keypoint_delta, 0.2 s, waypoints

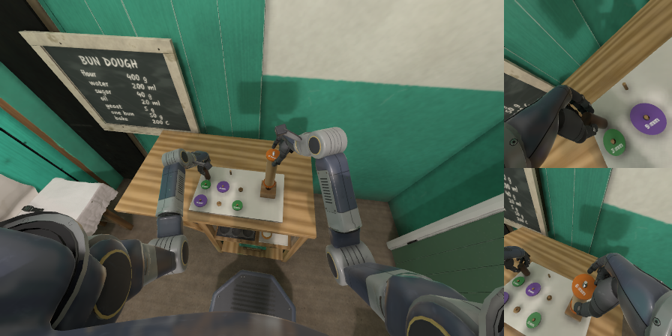R 81 492 416, -42 91 2, 6 1 100, 45, tips 15 6 124, 15 87 126, 6 44 74, -10 41 66, -21 39 59. L -219 696 496, 0 100 0, -25 0 -97, 21, tips 15 -26 125, 22 -61 126, 4 -63 126, -12 -56 122, -27 -58 109. Base. Head 8 54. Camera 781, 0 81 59, 100 0 0

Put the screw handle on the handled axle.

R500498500500500496501500505t500500500i500500500m500500499r500500500l501500499 L500497500504501515496501485t501480494i499513496m500506498r500502500l500500500 B500500500
